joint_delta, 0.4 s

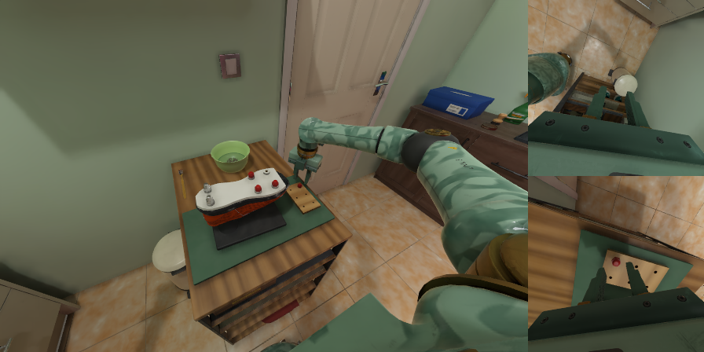R joints 84 54 -88 77 112 -94 -69, 542 -395 73, 0 0 -100, -87 -50 -1, 36. L joints 94 71 -71 104 130 -125 -4, 475 413 262, 13 5 -99, 97 18 14, 34. Torso joints 312. Base. Head -26 43. Camera 150 -37 554, 66 -33 -68, -44 -90 0

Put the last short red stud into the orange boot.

R474482480468474559472500 B500500500
